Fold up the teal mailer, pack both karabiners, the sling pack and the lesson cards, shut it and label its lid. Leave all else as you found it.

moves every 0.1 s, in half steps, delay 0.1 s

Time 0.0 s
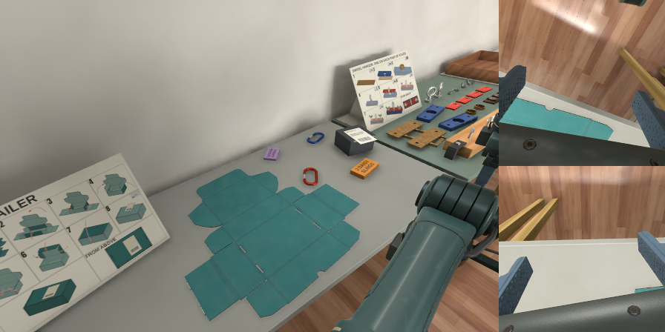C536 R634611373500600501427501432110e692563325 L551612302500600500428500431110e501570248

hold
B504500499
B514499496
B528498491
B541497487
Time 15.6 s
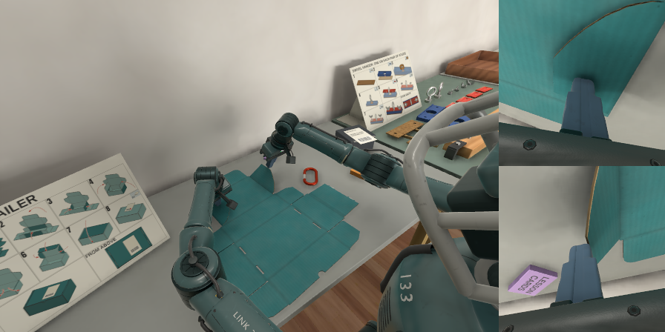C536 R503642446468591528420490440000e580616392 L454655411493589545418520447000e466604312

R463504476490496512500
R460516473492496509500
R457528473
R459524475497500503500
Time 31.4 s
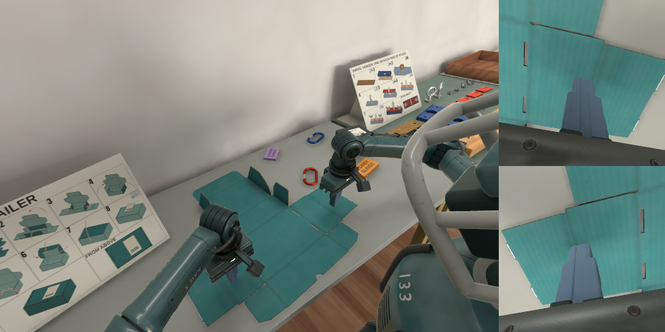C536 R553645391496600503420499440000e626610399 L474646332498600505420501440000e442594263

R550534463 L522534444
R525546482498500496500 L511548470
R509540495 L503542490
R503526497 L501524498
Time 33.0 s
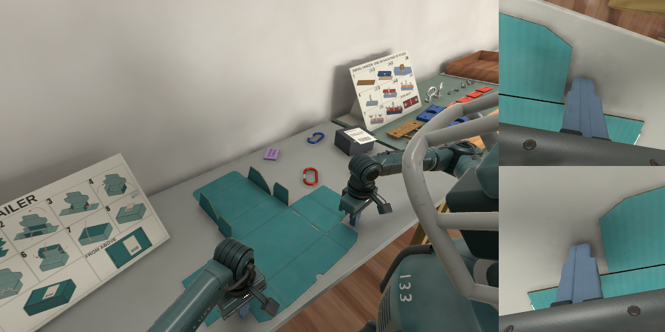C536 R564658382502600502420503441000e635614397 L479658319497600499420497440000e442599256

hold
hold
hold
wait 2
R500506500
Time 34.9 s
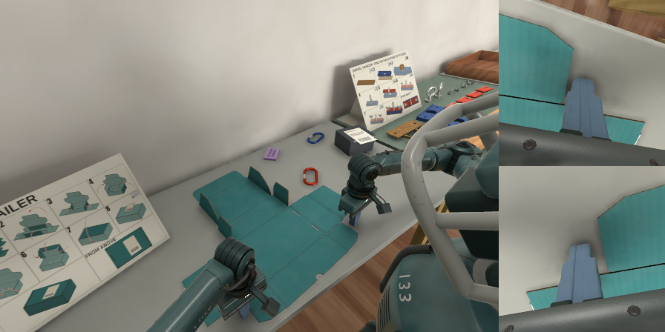C536 R564657382503600502420503440000e634614397 L480658319497600499420497440000e442599257

R491500492 L509500508
R491500492 L509500508
R489500494 L509500508
R491500492 L509500508
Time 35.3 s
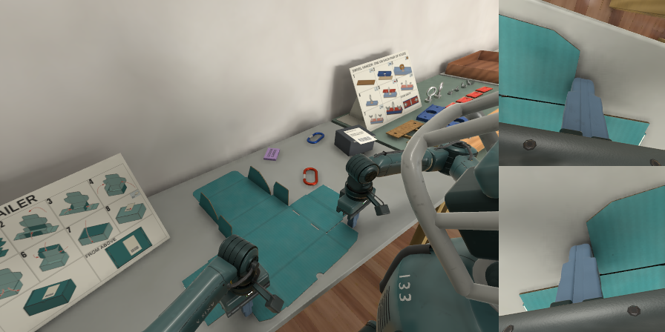C536 R562657381503600502420503440000e632614397 L481658320497600499420497440000e442599259

R500500500 L500500500
hold
hold
R500500500500500500500
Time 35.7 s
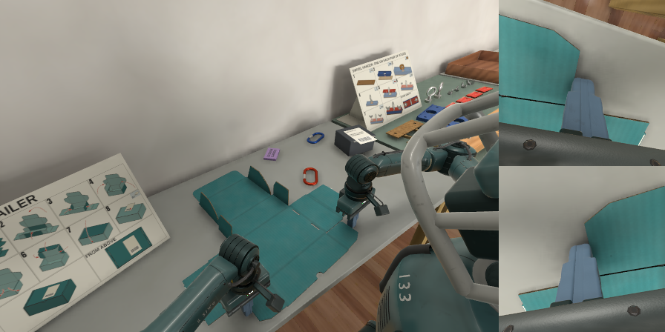C536 R562657381503600502420504440000e632614397 L481658320497600498420497440000e442599259

hold
hold
R497500497 L502500501498498499500
R495498496500498500500 L503498503
R495492496 L505492504
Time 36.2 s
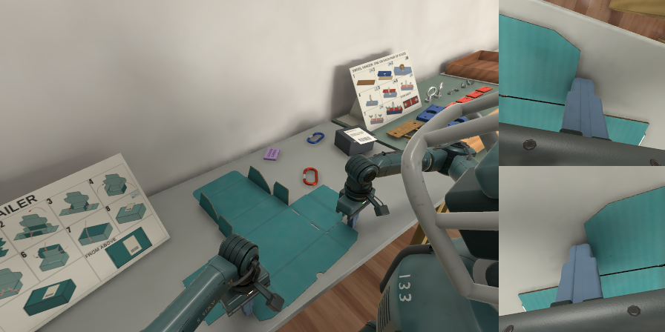C536 R562657381503600502420504440000e632614397 L481658320497600498420496440000e442599259

R495486496 L506484502
R494482495 L507480503
R492480494 L508480506
R492482494 L508480506
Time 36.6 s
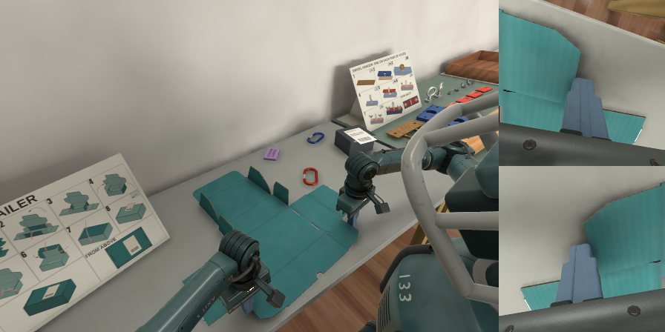C536 R562654380504600503420505440000e630613398 L482654321497600497421496439000e442598260

R494488495 L509478508
R495498496 L512474510504502495500
R497508497 L517472514506500492500
R498516499 L520472516508500491500
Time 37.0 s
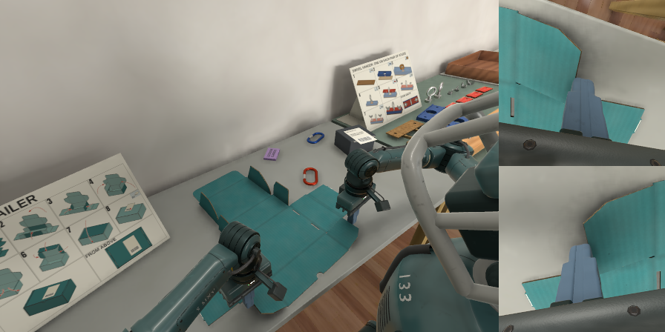C536 R561653380504600503420505440000e630613398 L483649322499600499420498439000e442596261

R498520499 L525474517510500488500
R498520499 L528480520511502486500
R497520497 L529486521513502484500
L534496525511500483500
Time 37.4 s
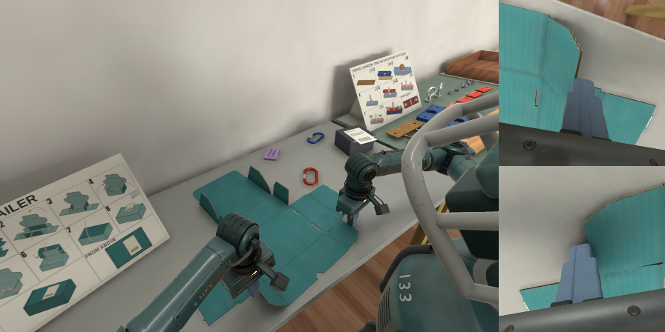C536 R562657381504600503420505440000e631614398 L488643326507600506421509440000e442595261

L537508527508500486500
R495502496 L539520528506500489500
L540528530503500493500e504506537
L539520528504500495500
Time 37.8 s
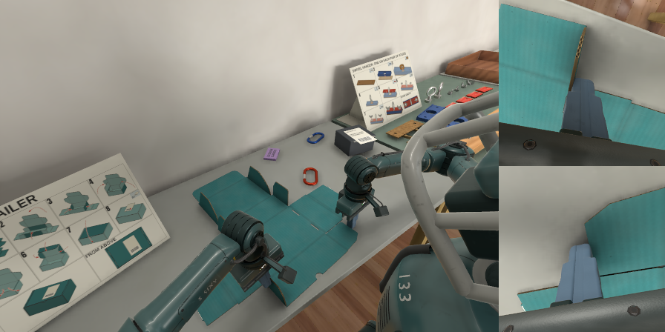C536 R561657380503600502420504440000e631615398 L496645331515598510422518440000e443597266

L537522527504500498500
L532528523
L529532521501500498500
L522532515
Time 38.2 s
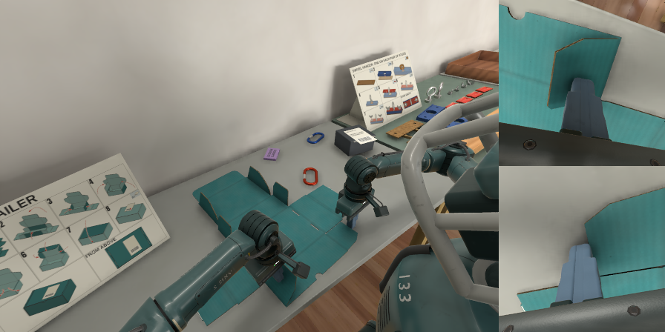C536 R561657380503600502420504440000e631615398 L502650336516598512422520441000e444598273

L516530513
L509528508
L505522504
L502514501
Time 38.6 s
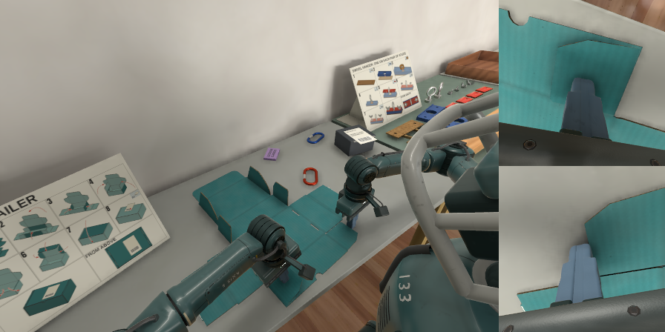C536 R561657380503600502420504440000e631615398 L505656338516598512422520441000e445601278

L502512501
hold
hold
R500492500
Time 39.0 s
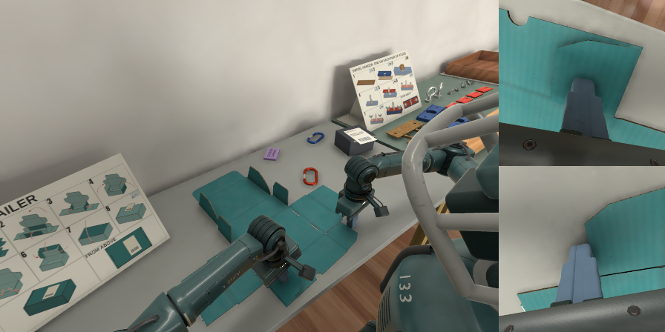C536 R561657380503600502420504440000e631615398 L505656338516598512422520441000e445601278

R498484499
R497480500
R496480499
R496480499
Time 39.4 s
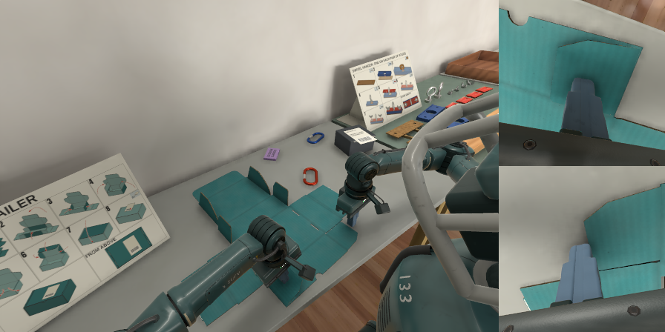C536 R561654380503600502420504440000e630614398 L505656338516598512422520441000e445601278

R494480498
R491476495497500503500
R486472492495500506500
R483472489492500509500
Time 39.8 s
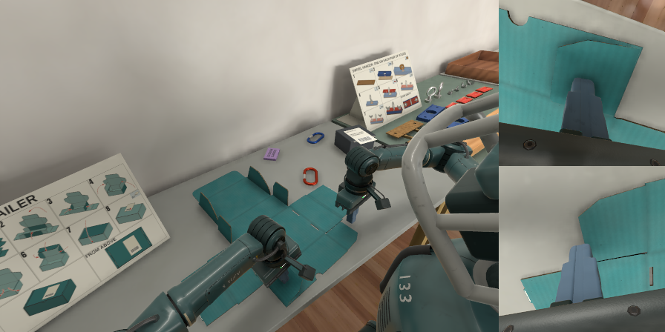C536 R560649379501600501420502440000e629612399 L505656338516598512422520441000e445601278

R482474488491500511500
R478478485490500512500
R475484483489500514500
R471492479489500514500
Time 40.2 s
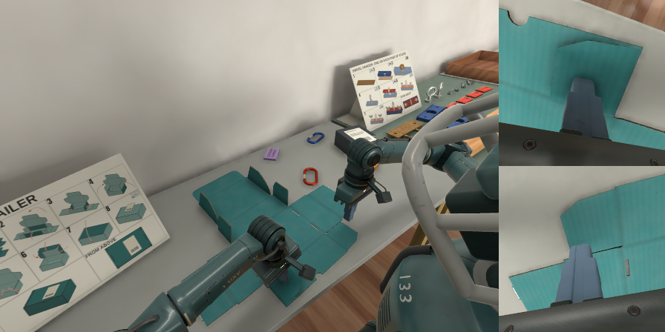C536 R555643375492599494421490440000e628611399 L505656338516598512422520441000e445601278

R466500475491500511500
R463508473494500508500
R463516473495500506500
R463520473496500505500
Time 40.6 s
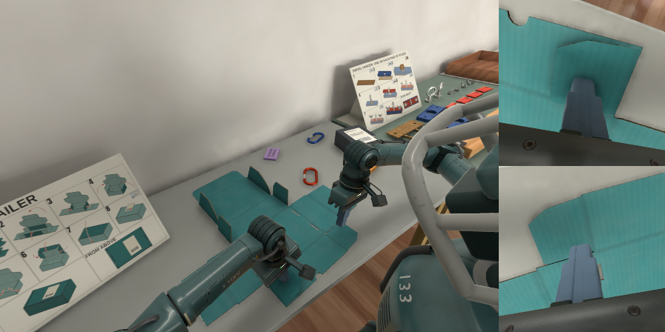C536 R548644370486598489422482441000e624613399 L505656338516598512422520441000e445601278

R464524474497500503500
R469530475e469510501
R472532480
R478530485
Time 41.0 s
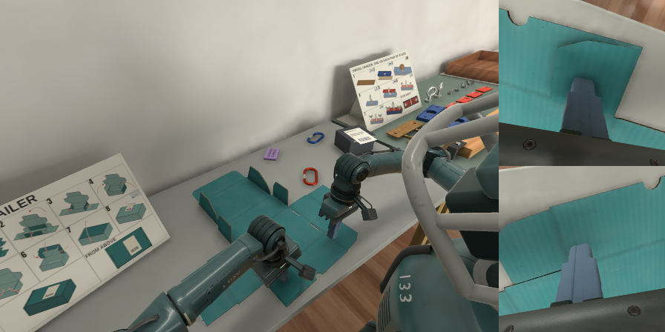C536 R540651364484598488422480441000e615617399 L505656338516598512422520441000e445601278

R483530489499500502500
R489528494
R495524496
hold
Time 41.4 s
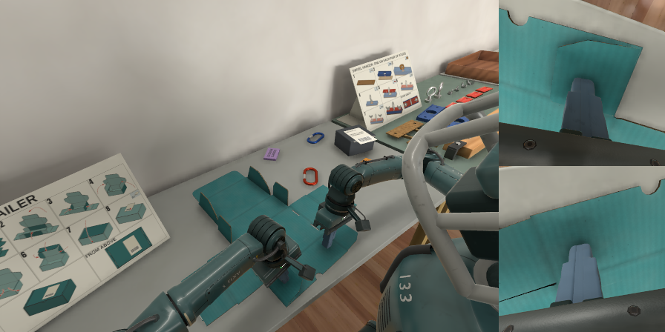C536 R538656362483598487422479441000e614620399 L505656338516598512422520441000e445601278

R500504500
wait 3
R502494501 L500502500
R505482504 L497492497
R510470510 L491478492
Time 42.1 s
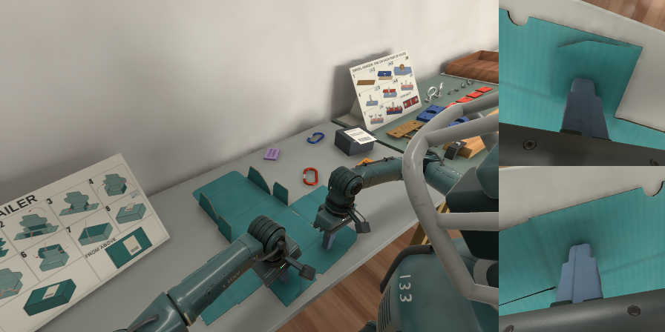C536 R538656363483598487422479441000e614619399 L505656338516598512422520441000e445601277

R516464513 L483466486
R525464520501500498500 L474462482499500502500
R534464528504500495500 L466462475497500503500
R539464531506500492500 L459464472495500506500
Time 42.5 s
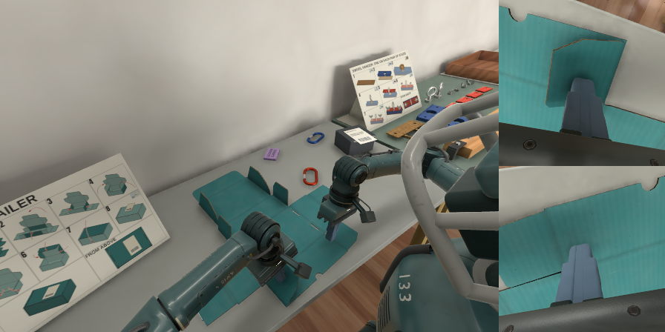C536 R542648366484598488422480441000e619615400 L501649335516598512422520441000e443598271

R539462528505504491540 L454464474492496509500
R525450517493526499540 L462458487491472505500
R507444503475546508540 L474452507491446498540e503470497
R499460494463550508540 L488460531492434491540e506474518
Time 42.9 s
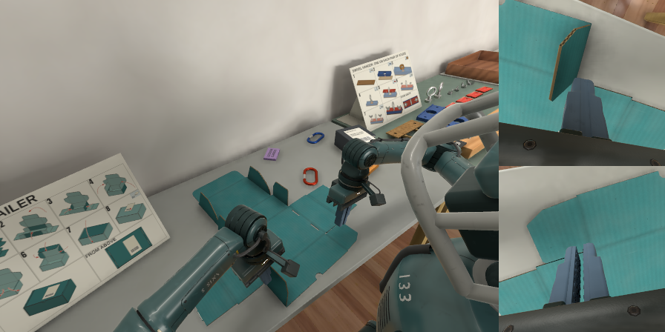C536 R549638371484598488415480451015e625610399 L493640331511599508430514430000e443593267

R499482492453546504540 L501474550493430489540e508480535
R499496492452542502540 L511490563493432487540e513488551
R500500490451542504540 L515498571493432487540
R500500490451542504540 L518504573496432486540
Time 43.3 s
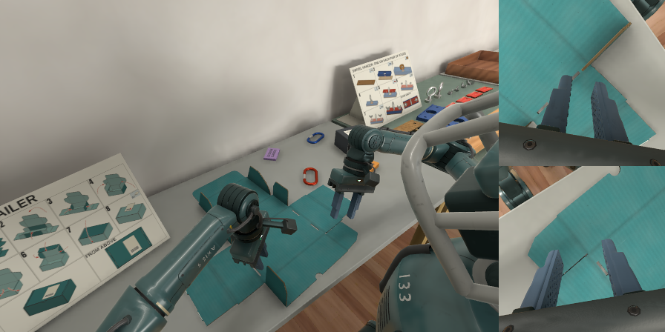C536 R549634369472589464406467491051e634613397 L493635342515598509475513404030e445590276

R501500493449540503540 L520506575496432486540
R499500494451540504540 L527512575496438486540
R497498495451542504533 L537522576494444488540
R498498496452542502500 L548532577493450489538
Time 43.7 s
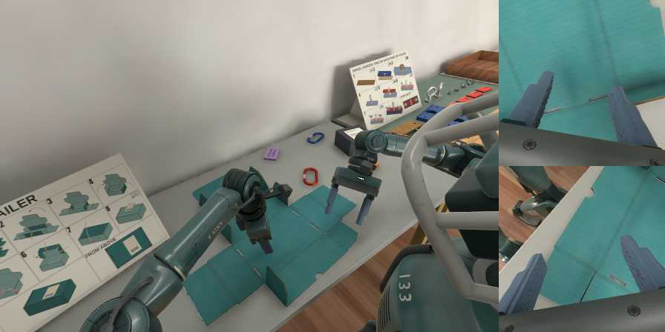C536 R548634367455570445411469533087e646617391 L498637358520597513523509403066e450590289

R498498496452540502500 L554538577495454491500
R498498499451540504500 L552540570495456491500
R497500500451540504500 L546546560493460492500e539512557
R494508498456536503500 L530552539497476495500
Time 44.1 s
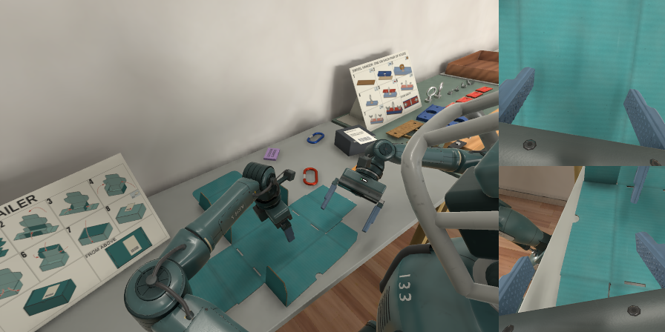C536 R548634367436547440427485567106e657616385 L508645374522596515555501416100e459593304

R489522494465528502500 L515554517501492498500
R482542488479516501500e504508495 L503544505
R478558482e486522504 L502526501
R477558481 L500510500
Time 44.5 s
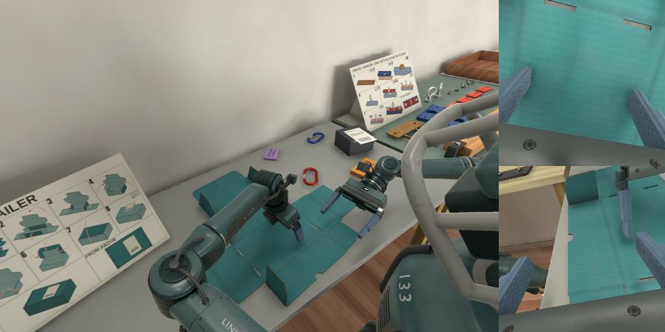C536 R546639366425534443439500579106e660617382 L512655378522596516560499420100e460597306

R481546482 L498502499500500500500
R489526491
hold
hold
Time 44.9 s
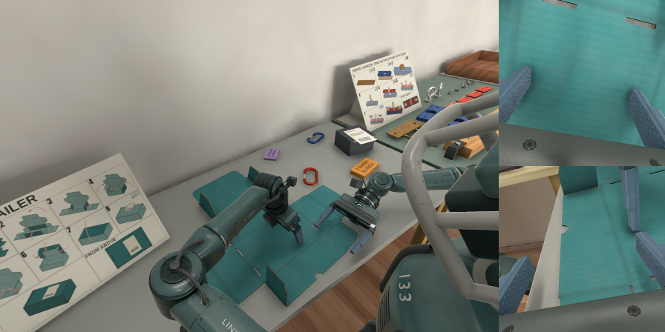C536 R542648362425534443439500579106e657623383 L511656378522596516560500420100e460598306

R500500500
R502498501503500500460
R518482512507494498460 L494500498
R532470523514486498460 L485500496
R534478522527472496460 L482500493
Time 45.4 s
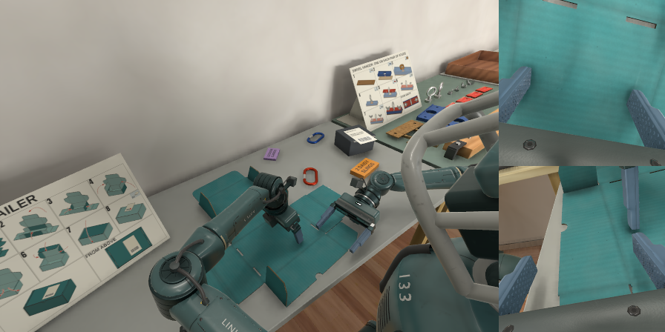C536 R544646364427537442437498578091e658619383 L511656378522596516560500420100e459598305

R526494516539460493460 L484500495
R520504513545454492460 L484500495
R520508513545454492460 L484500495500502500500
R520508513545454492460 L490500497
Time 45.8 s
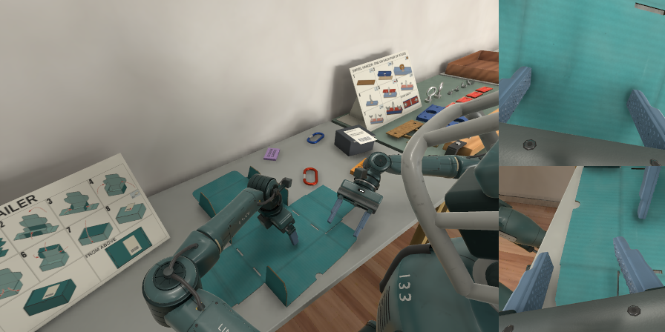C536 R550645368447557437417482553055e651619388 L507656376522596516560500420100e457598303

R519506515545454492460
R520506516545454492460
R521504519546452494500
R521504519543454494500
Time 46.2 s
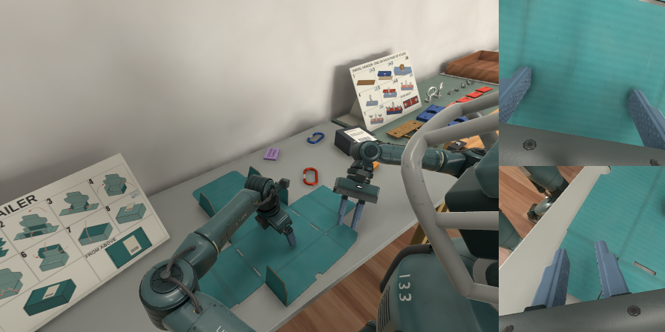C536 R554646371472579446404476515019e641618393 L506656376522596516560500420100e457598303

R519504521545454492500
R518504522545454492500
R515502523543454494500
R515500523543454494500
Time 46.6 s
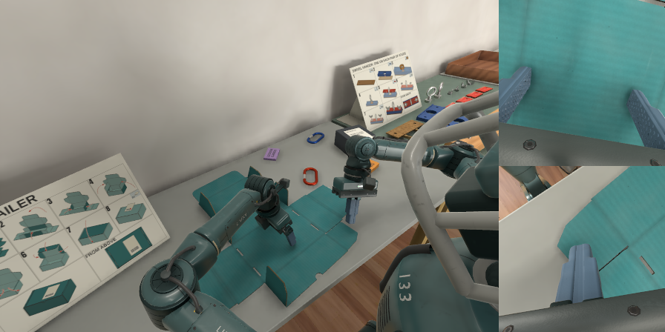C536 R558647375490593465404482479000e635616396 L506656376522596516560500420100e457598303

R515502523543456494500e484470510
R512510520538462494500e494466508
R510522516531470494500e496484505
R505542509518482497500e503508500
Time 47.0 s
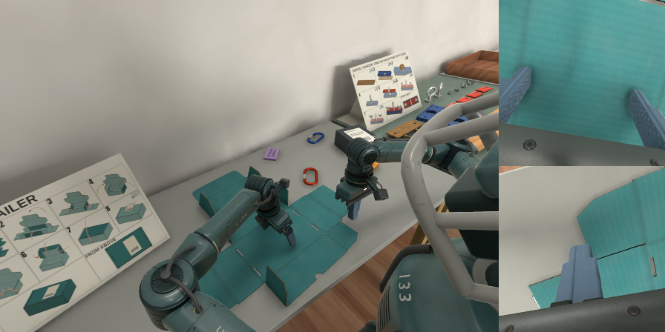C536 R561648380502600497417500444000e631610398 L506656376522596516560500420100e457598303

R503556503
R500540500
R500516500
hold
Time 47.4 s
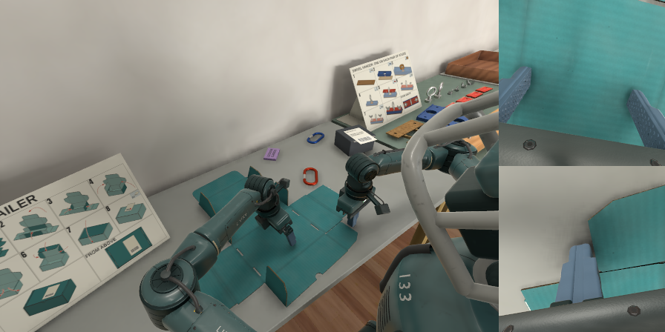C536 R562657381503600503420504440000e632613398 L506656376522596516560500420100e457598303

hold
L500502500
L500506500
L500512500
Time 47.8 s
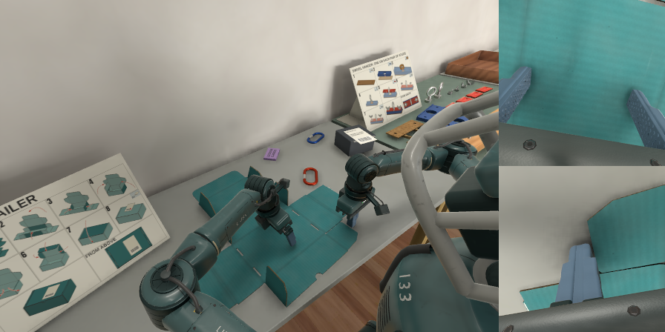C536 R562657381503600502420504440000e632613398 L506656376522596516560500420100e457598303

L500514500
L500518500
L500522500
L500526500
